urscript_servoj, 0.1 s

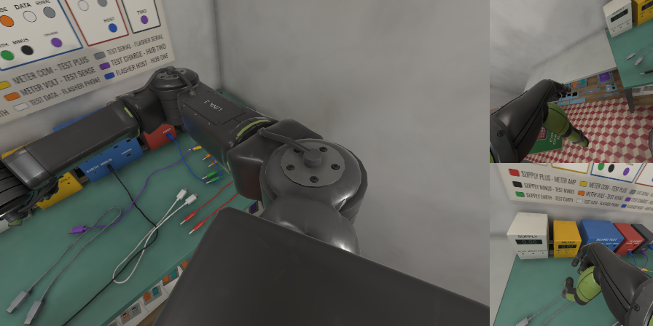R joints 81 32 -85 109 -141 97 -48, 547 -110 168, 34 28 -90, 64 -77 0, 13, tips 17 27 106, 18 67 108, 6 43 74, -10 40 66, -22 39 59. L joints 110 96 -85 142 82 -81 46, 331 325 259, 0 0 -100, -100 0 0, 96, tips 15 12 123, 21 -106 124, 4 -106 125, -13 -107 122, -28 -104 102. Torso joints 459. Base. Head -67 49. Camera 52 -73 575, 26 -60 -76, -92 -39 0
servoj([1.4152, 0.5570, -1.4839, 1.9039, -2.4669, 1.6915, -0.8358]) # right
rq_move(219) # right
set_thumb([0.017, 0.027, 0.106]) # right
set_index([0.018, 0.067, 0.108]) # right
set_middle([0.006, 0.043, 0.074]) # right
set_ring([-0.010, 0.040, 0.066]) # right
set_little([-0.022, 0.039, 0.059]) # right
servoj([1.9128, 1.6783, -1.4817, 2.4712, 1.4264, -1.4128, 0.8066]) # left
rq_move(0) # left
set_thumb([0.015, 0.012, 0.123]) # left
set_index([0.021, -0.106, 0.124]) # left
set_middle([0.004, -0.106, 0.125]) # left
set_ring([-0.013, -0.107, 0.122]) # left
set_little([-0.028, -0.104, 0.102]) # left
set_torso([0.459])
set_base([0.000, 0.000, 0.0000])
set_head([-1.1658, 0.8639])

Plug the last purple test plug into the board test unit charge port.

servoj([1.4150, 0.5521, -1.4850, 1.8955, -2.4672, 1.6901, -0.8381]) # right
rq_move(218) # right
set_thumb([0.017, 0.026, 0.106]) # right
set_index([0.017, 0.067, 0.107]) # right
set_little([-0.021, 0.039, 0.058]) # right
servoj([1.9099, 1.6778, -1.4851, 2.4657, 1.4234, -1.4080, 0.8030]) # left
set_base([-0.011, -0.011, -0.0541])
